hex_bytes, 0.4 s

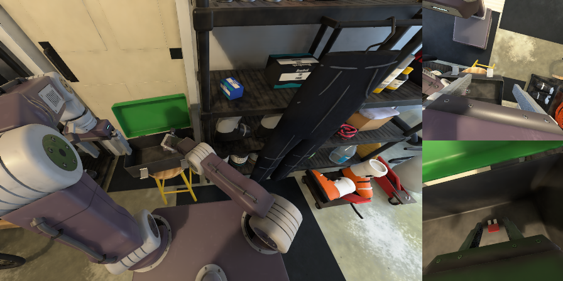R -237 773 543, -13 86 48, 96 0 26, 55. L -372 445 291, 0 100 0, -99 0 -10, 110. Head -6 52. Camera 1445, 0 79 62, 100 0 0

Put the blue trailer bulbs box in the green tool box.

83D8027267F87FD80C80D8B4850805807809772000800800
